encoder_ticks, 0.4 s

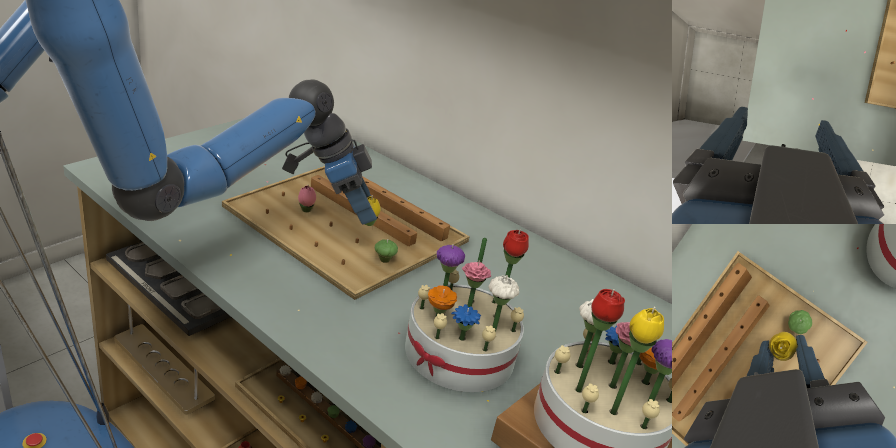R joints -2 10 96 -22 -84 45, 571 -279 93, 35 -36 -87, -71 -70 0, 33. L joints 4 -12 141 0 -105 -6, 400 238 193, 41 3 -91, -2 -100 -4, 94. Torso joints 705. Base. Camera -297 -1005 739, 63 58 -52, 71 -70 8
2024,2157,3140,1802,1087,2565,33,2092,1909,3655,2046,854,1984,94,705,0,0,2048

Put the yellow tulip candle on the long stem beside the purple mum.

2156,2167,3249,1852,1014,2409,24,2093,1909,3655,2046,854,1984,94,705,0,0,2048
